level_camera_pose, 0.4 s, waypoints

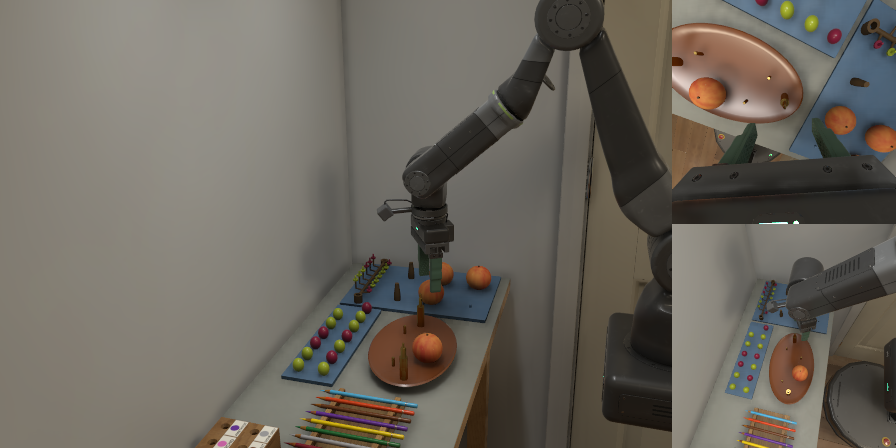R 157 585 1286, 0 100 0, -15 0 99, 72. Camera 703, -2 34 94, 100 5 0
R539646572500600500485500599072

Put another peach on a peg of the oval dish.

R543652597500600500459500591072
